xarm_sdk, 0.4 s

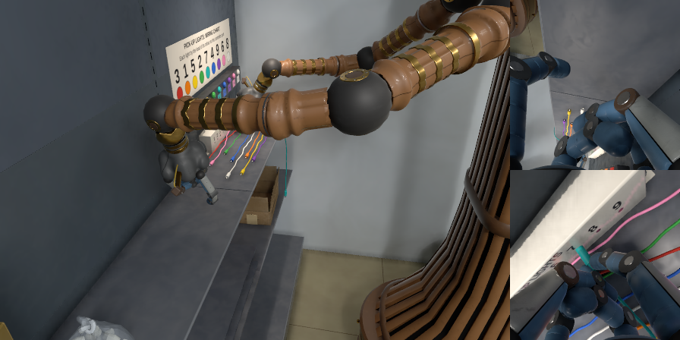R 882 -313 1027, 56 0 -83, -83 -2 -56, 0, tips 0 22 143, 8 -4 177, 0 -22 107, -13 -1 179. L 796 376 1105, 0 -40 -92, 52 78 -34, 0, tips 0 -21 143, 54 0 179, 0 23 100, -54 0 179. Base. Camera 399 1190 1641, 24 -84 -48, -97 -24 -5
right.set_servo_cartesian([882.2, -312.5, 1026.8, -146.3, -0.4, -88.9])
right.set_gripper_position(0)
right.move_thumb(0.0, 22.3, 143.1)
right.move_index(8.0, -4.1, 176.7)
right.move_middle(0.0, -22.3, 107.0)
right.move_ring(-13.0, -1.2, 179.3)
left.set_servo_cartesian([795.6, 375.9, 1105.0, -159.9, 12.0, 150.7])
left.set_gripper_position(0)
left.move_thumb(0.0, -21.5, 142.9)
left.move_index(54.3, 0.0, 178.6)
left.move_middle(0.5, 22.6, 99.6)
left.move_ring(-54.4, 0.3, 178.7)
base.move(0.0, 0.0, 0.0)

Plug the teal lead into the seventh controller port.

right.set_servo_cartesian([881.2, -312.7, 1026.8, -146.3, -0.4, -88.9])
right.move_thumb(0.0, 33.3, 126.5)
right.move_index(-2.1, -10.4, 171.8)
right.move_middle(0.0, -25.0, 110.8)
right.move_ring(-0.1, 0.3, 172.2)
left.set_servo_cartesian([795.9, 376.0, 1104.7, -159.9, 12.0, 150.7])
left.move_thumb(0.0, -26.7, 135.3)
left.move_index(54.7, 0.0, 178.7)
left.move_middle(0.5, 22.6, 102.5)
left.move_ring(-54.8, 0.3, 178.8)
base.move(-0.1, 0.0, 0.0)
